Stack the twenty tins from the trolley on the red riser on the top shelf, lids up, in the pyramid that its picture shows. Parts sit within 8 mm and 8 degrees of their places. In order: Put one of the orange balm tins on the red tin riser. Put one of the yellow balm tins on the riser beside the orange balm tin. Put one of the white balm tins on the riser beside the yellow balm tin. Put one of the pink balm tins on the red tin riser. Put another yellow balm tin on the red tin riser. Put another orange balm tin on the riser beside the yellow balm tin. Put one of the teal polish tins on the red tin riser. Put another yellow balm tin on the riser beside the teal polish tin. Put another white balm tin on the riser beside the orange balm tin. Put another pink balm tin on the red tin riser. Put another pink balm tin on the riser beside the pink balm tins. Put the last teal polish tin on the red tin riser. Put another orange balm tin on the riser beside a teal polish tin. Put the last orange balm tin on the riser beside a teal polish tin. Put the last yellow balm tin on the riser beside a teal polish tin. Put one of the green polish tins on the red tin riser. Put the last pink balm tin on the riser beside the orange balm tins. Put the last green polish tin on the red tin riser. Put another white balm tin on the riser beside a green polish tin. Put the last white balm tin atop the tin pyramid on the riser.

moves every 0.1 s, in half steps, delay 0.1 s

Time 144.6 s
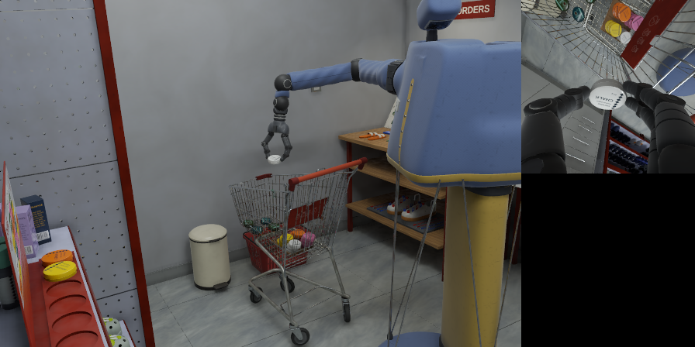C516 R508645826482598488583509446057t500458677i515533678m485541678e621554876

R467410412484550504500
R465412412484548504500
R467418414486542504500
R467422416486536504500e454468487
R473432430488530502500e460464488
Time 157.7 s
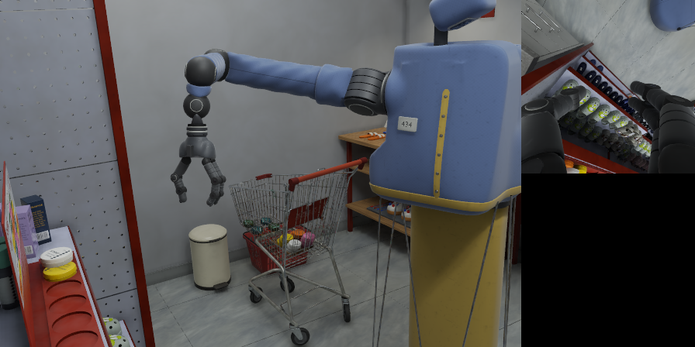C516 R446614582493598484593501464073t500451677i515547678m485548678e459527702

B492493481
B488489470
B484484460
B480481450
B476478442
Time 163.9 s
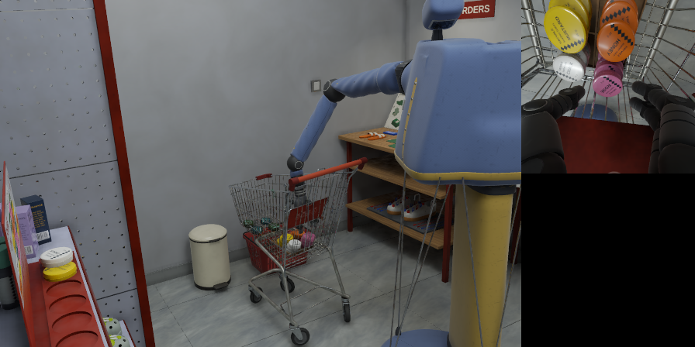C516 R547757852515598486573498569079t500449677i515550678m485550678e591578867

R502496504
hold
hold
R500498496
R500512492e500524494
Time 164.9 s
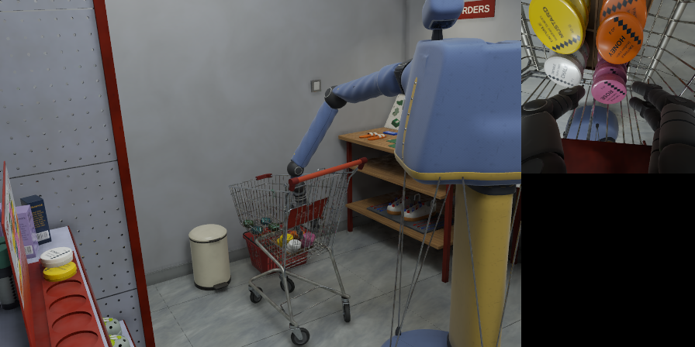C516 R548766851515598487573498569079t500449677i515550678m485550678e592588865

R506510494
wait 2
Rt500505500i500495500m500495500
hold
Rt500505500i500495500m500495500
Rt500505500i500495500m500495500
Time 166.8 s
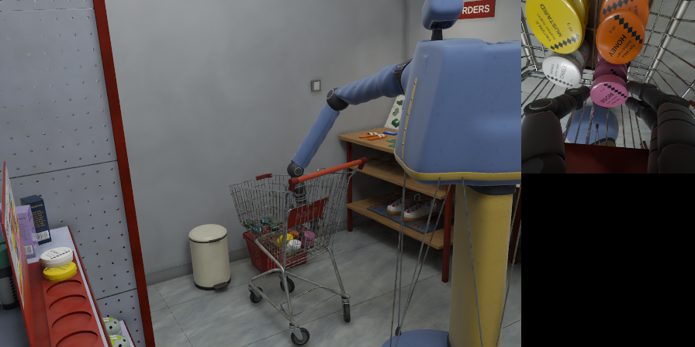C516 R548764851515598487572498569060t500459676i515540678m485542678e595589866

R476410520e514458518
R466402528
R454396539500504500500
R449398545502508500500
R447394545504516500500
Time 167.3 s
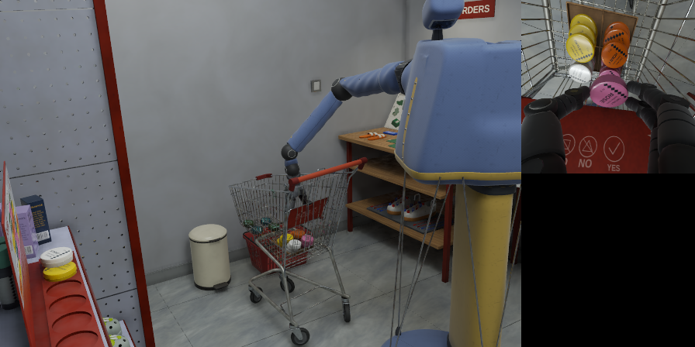C516 R537738860514598487575498567060t500459676i515540678m485542678e603575873

R450392537504528500500
R462388526504538502500
R472380512506546502500e534458518
R484376496506550502500
R492374482506552502500
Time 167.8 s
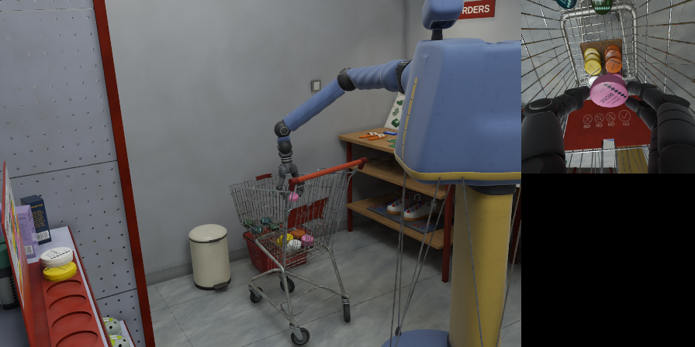C516 R528708866507599488593497536060t500459676i515540678m485542678e613563878

R498386476504550502500e550466515
R500406474502542502500e534474512
R498420472500538502500e530480508
R498420468500540502500
R491404458500548504500
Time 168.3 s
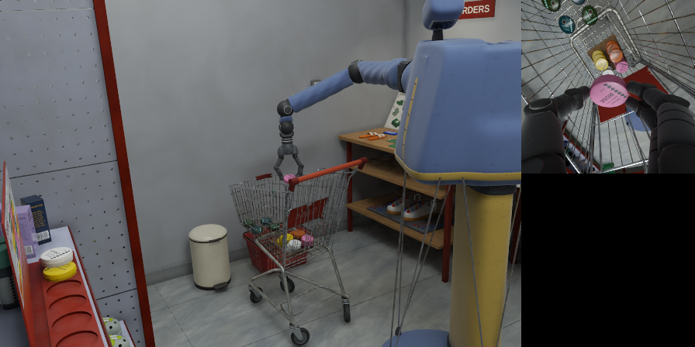C516 R527685861501599489600499500060t500459676i515540678m485542678e624557881

R489394446500556504500
R487390438498560504500
R485390432496560504500
R483396430494558504500
R481398430494556504500
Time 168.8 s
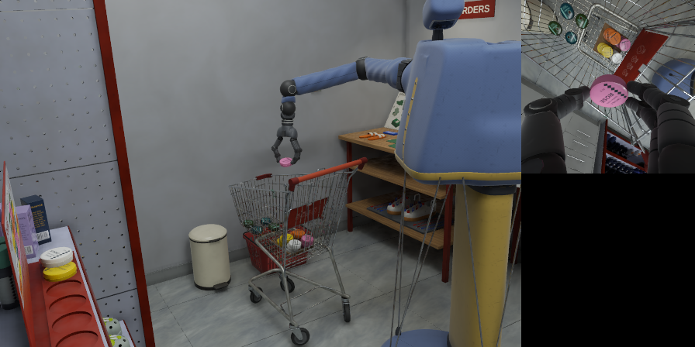C516 R522655844490599491584504445060t500459676i515540678m485542678e632553882

R479398428492556504500e488478496
R479398424492554504500e480476496
R477400422492550504500e472478494
R477404424492546504500e470476494
R479408428490542504500
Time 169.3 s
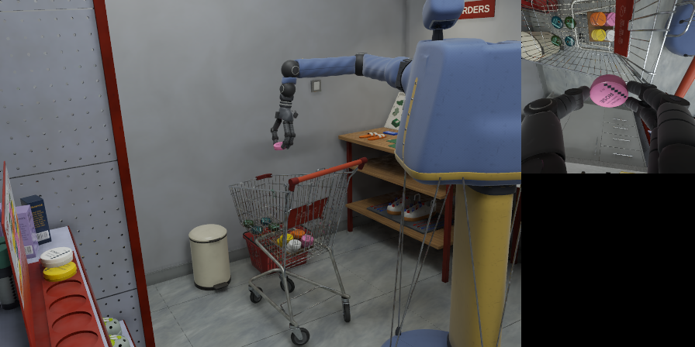C516 R516631827481598493552504414060t500459676i515540678m485542678e628548881

R481418434492536502500
R485430442494528502500e468462488
R487450458496518502500e480458490
R496472478
R502490492498502500500
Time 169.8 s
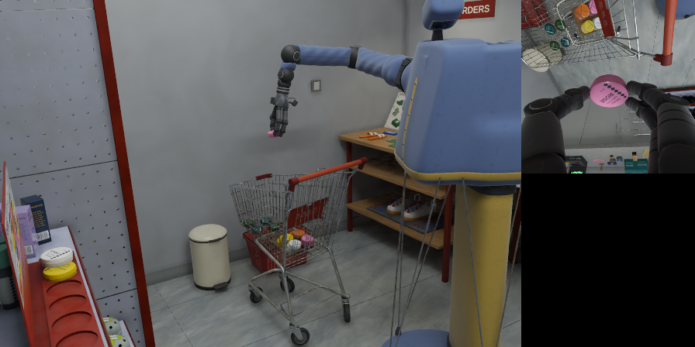C516 R511614813476597494527500404060t500459676i515540678m485542678e619538878

hold
hold
hold
hold
R502496496
R502496496
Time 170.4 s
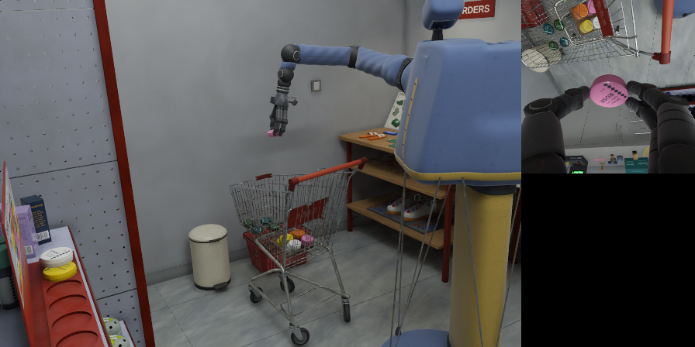C516 R511614814476597493527500404060t500459676i515540678m485542678e619538878

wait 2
B500500501
B503503506
B506507515
B510512526
B514516535
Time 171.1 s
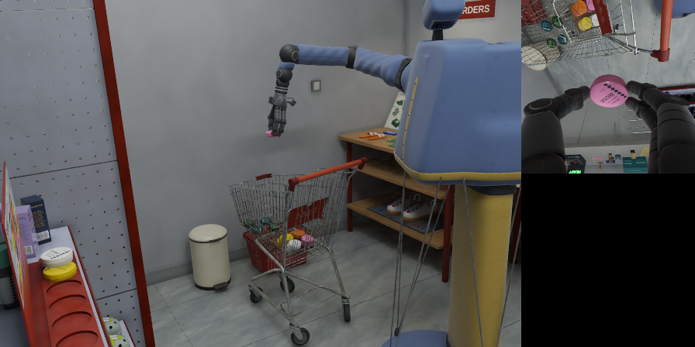C516 R505614807476597492530499405060t500459676i515540678m485542678e607538873

B518520544
B521524552
B523528560
B525530566
B527533573
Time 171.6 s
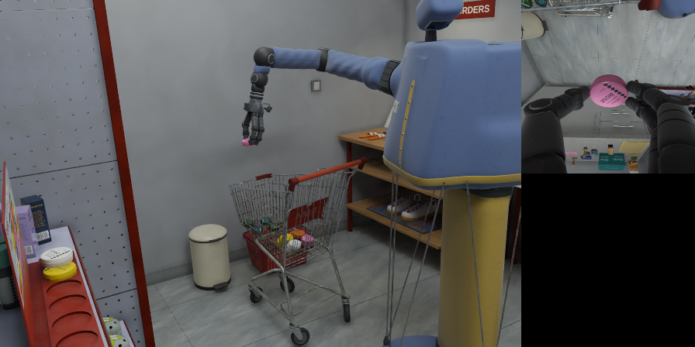C516 R474614762479597488548499412060t500459676i515540678m485542678e559538845

B529535576
B531538581
B531539583
B531538582
B531539583
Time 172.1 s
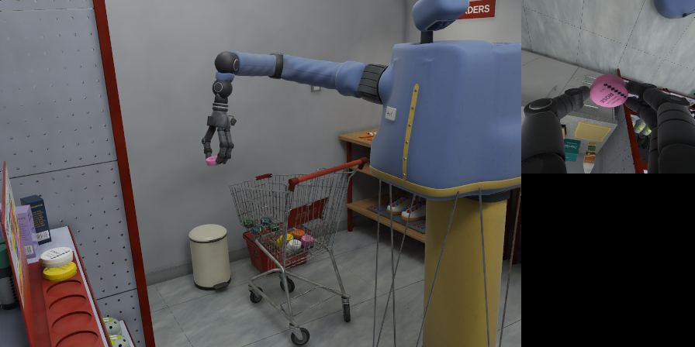C516 R446614692483597483569499427060t500459676i515540678m485542678e512538800

B531538582
B530537579
B528535575
B527533571
B525530564
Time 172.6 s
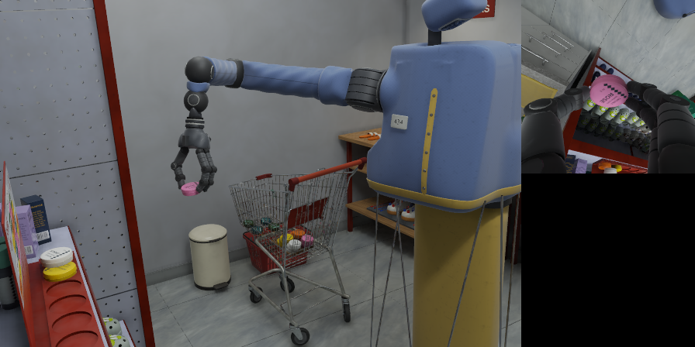C516 R438614599489597478588500453060t500459676i515540678m485542678e464538716

R504496502 B522526557
B519523550
B516519541
B513515532
B509510523
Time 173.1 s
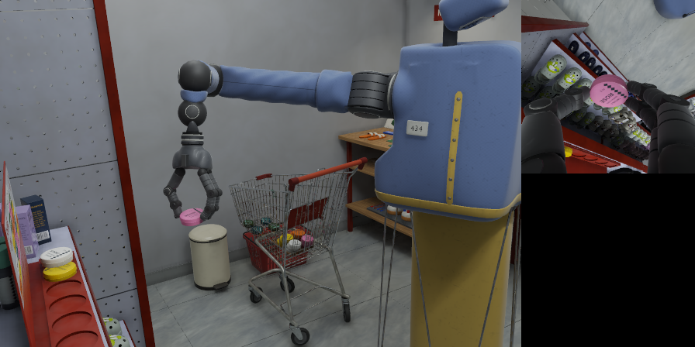C516 R447614546493597477596500470060t500459676i515540678m485542678e451538669

B505506514
hold
hold
hold
hold
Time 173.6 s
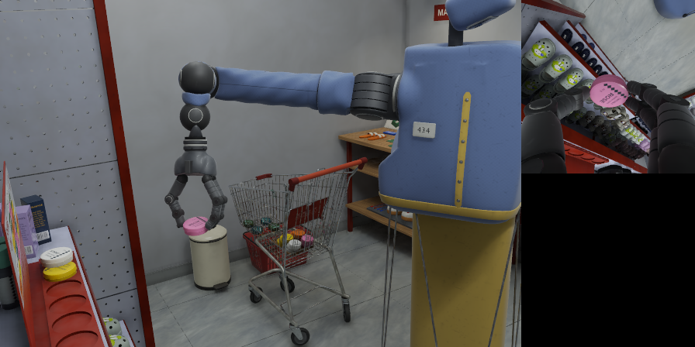C516 R450614537494597476597500474060t500459676i515540678m485542678e450538663

hold
R490490478e500480484
R473482458502502500500e496460464
R461472436e497434440
R453470425502504500500e497432426
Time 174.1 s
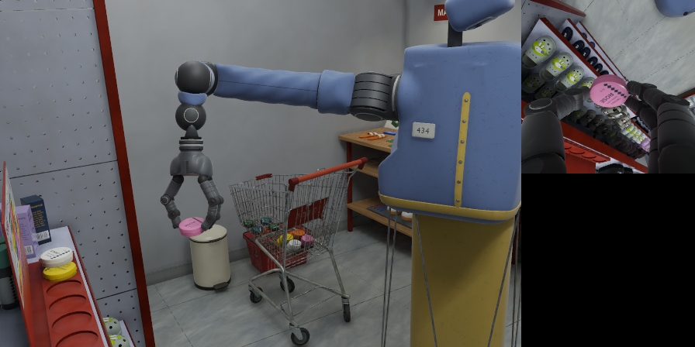C516 R446612531494597477596499473060t500459676i515540678m485542678e449529654

R443468417502504502500e497444414
R437468413504504502500e503434404
R433470409504506502500e507438396
R433470411502506502500e507458394
R431474411502506502500e507474390
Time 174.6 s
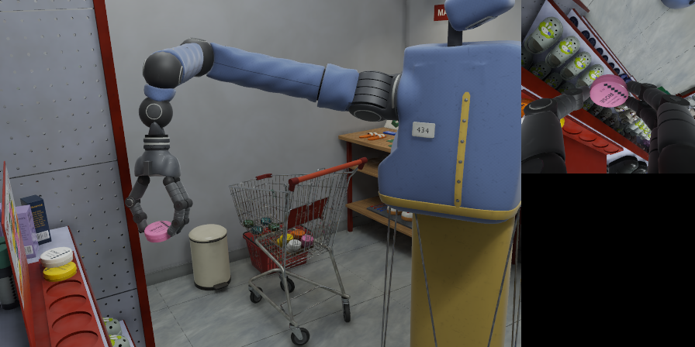C516 R430606510494598480595499470060t500459676i515540678m485542678e450515634

R427478411504506502500e511480384
R425482413e515484380
R423488415502504504500
R423494421502504504500
R425502429502504504500
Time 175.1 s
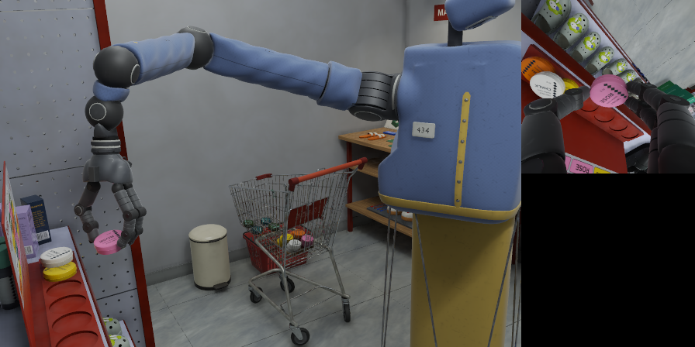C516 R407601485494599484594500465060t500459676i515540678m485542678e454508596

R433512443
R443520457
R458524473
R476524484
R492514494
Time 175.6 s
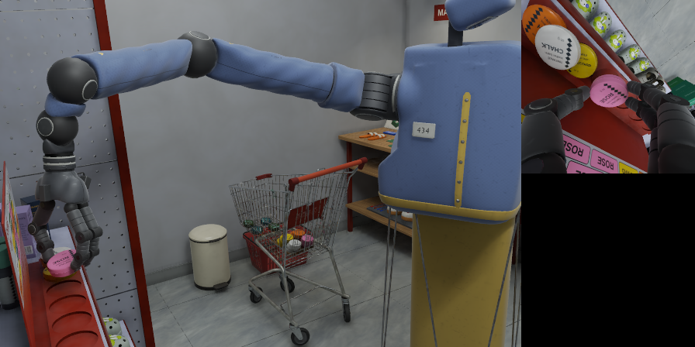C516 R391606473494599486593501464060t500459676i515540678m485542678e457513578

hold
hold
hold
hold
hold
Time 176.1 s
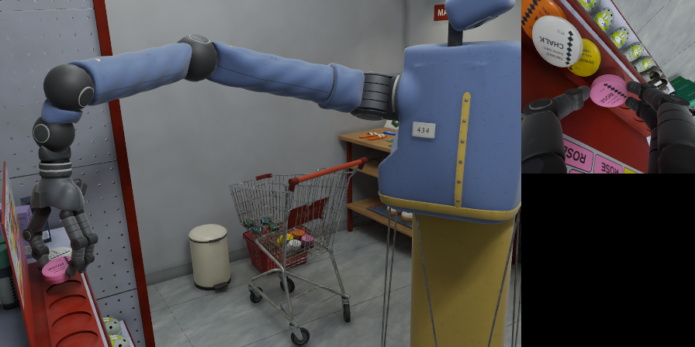C516 R390608472493599485593501464060t500459676i515540678m485542678e457514577

R504498498
hold
hold
hold
R504506502
R504516502
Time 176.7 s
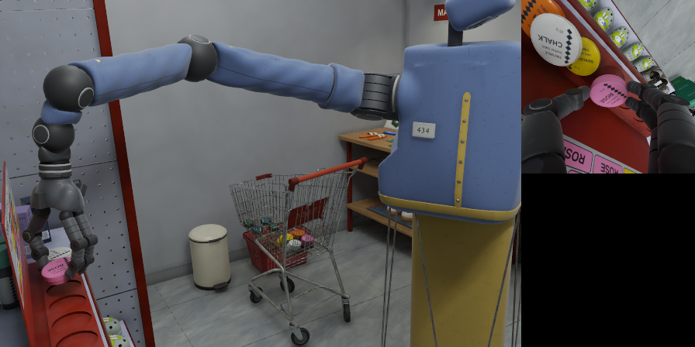C516 R390608472493599485593501464060t500459676i515540678m485542678e457515577

R504522502
R504518502e500516484
Re502510484
R506498500
hold
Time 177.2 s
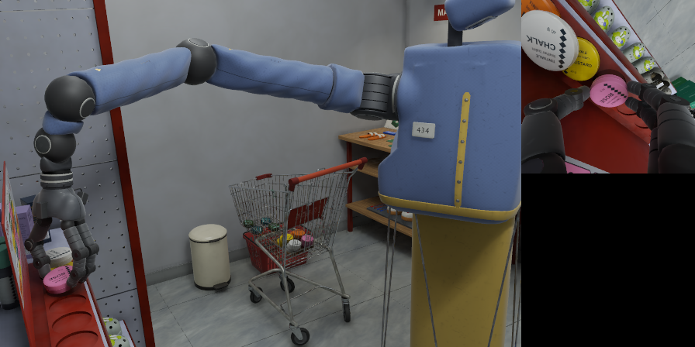C516 R390613472493599485593501464060t500459676i515540678m485542678e456516577

hold
R502498504
R502500504
R502502502
R504504500
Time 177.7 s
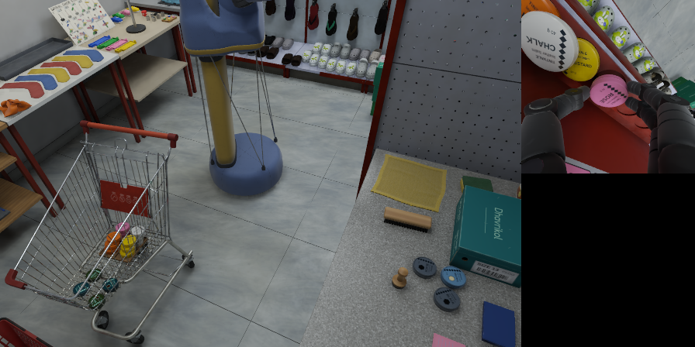C543 R708685635516599503472501596060t500459676i515540678m485542678e584588624

R498504503
R496502502
hold
hold
hold
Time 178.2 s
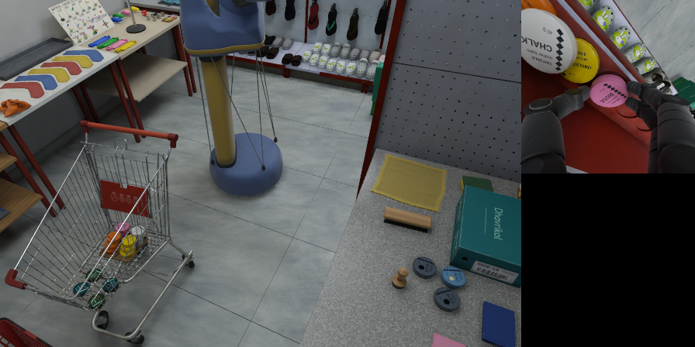C543 R708687635516599503472501596060t500459676i515540678m485542678e585589623

hold
hold
R496494502
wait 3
Rt500506499i500495499m500495499
R496496505t500499500i500499500m500499500
Rt500498500i500502500m500502500
Rt500498500i500503500m500503500
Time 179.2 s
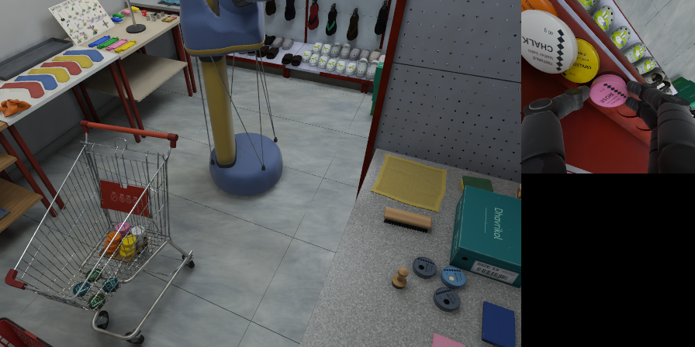C543 R708687635516599503472501596061t500458677i515540678m485542678e585589623

Rt500497500i500504500m500504500
Rt500495500i500505500m500505500
Rt500496500m500503500
hold
hold
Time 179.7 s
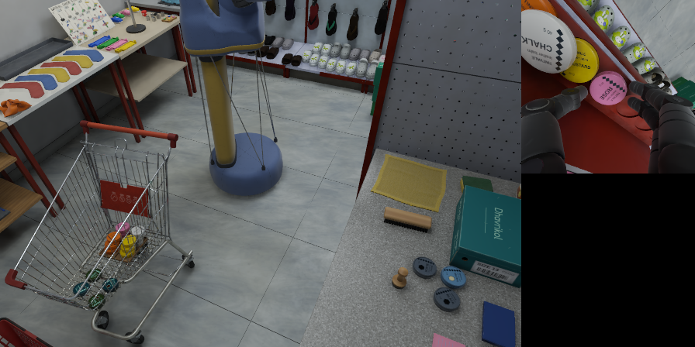C543 R708687635516599503472501596072t500452677i515546678m485547678e585589623

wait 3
R496478502
R493458502
R480438510
R460432520
R428440529502500501500e462466461
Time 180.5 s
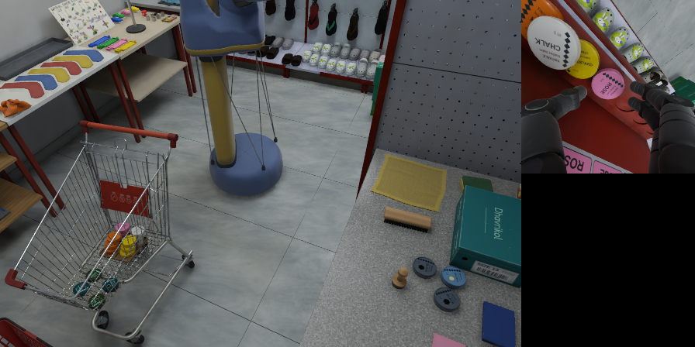C543 R706678636517599503472502596072t500452677i515546678m485547678e581583621

R399460534e444474438
R380482530e433488422
R374500521
R372514514
R373522510503502502500
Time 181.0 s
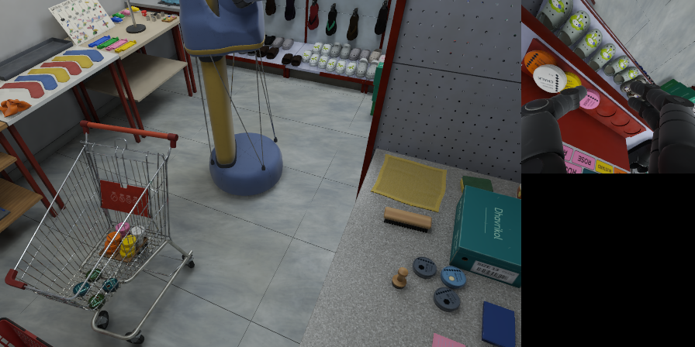C543 R681671643517598503472502596073t500452677i515546678m485547678e565579604

R374526505e428526426
R374526501
R373528500502498504500
R375530496
R381530496502500504500e428538443
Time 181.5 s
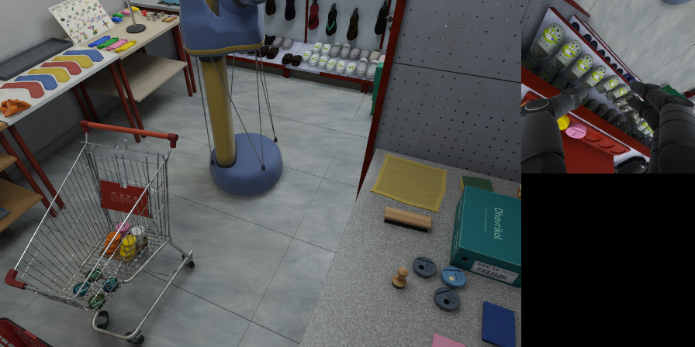C543 R646678645517598504472501596073t500452677i515546678m485547678e539588581

R388530496e430540447
R407522498e441536458
R428520499e454530468
R460510500
hold
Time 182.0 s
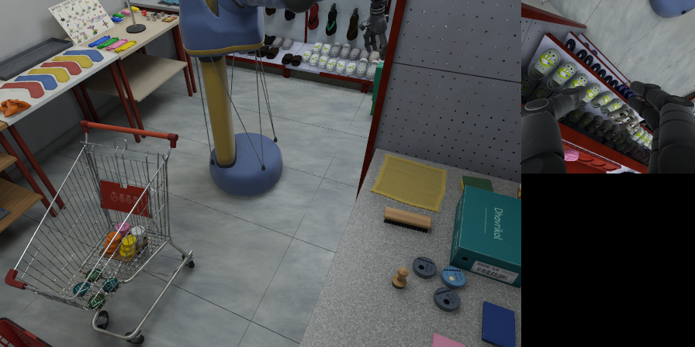C543 R621685644517598505472500596073t500452677i515546678m485547678e525596572

R498498503502500501500
hold
hold
hold
hold
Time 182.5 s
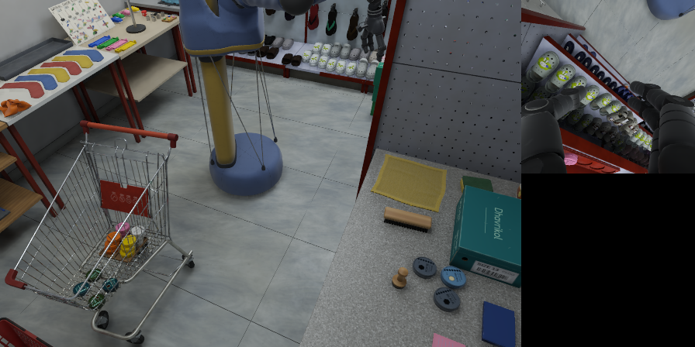C543 R621685644516598505472499596073t500452677i515546678m485547678e525596571

B499499498
B495497491
B490493481
B484490471
B478486460
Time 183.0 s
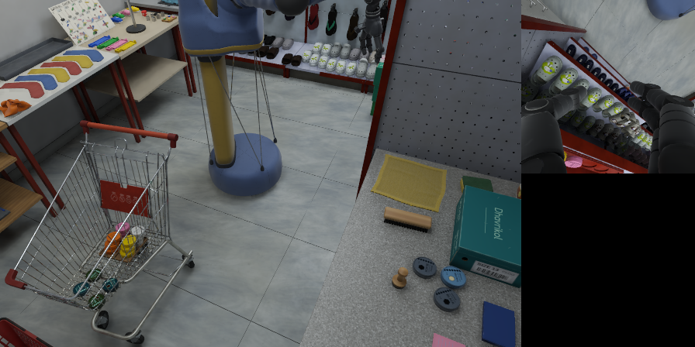C543 R614686636516599504476500597073t500452677i515546678m485547678e511596565

R493496500 B473483451
B469481443
B464478435
B461476429
B459475425
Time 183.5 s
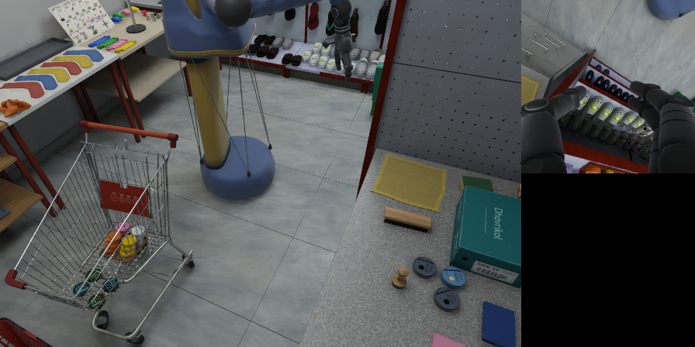C543 R569686594517599501496499600073t500452677i515546678m485547678e451596546

B456474420
B455474419
B454474418
B455474419
B456474421
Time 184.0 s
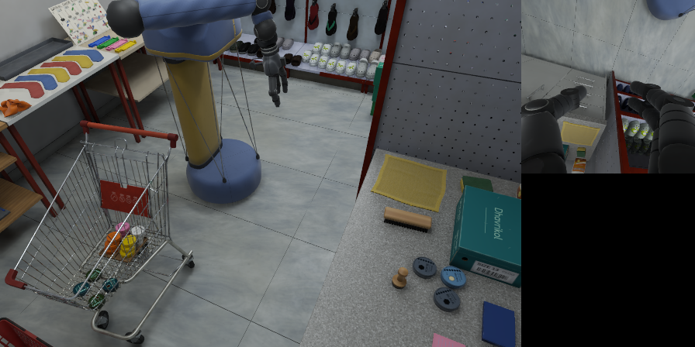C543 R501686557517598497523499597073t500452677i515546678m485547678e382596541

B459475425
B462477431
B465479437
B469482445
B474484452
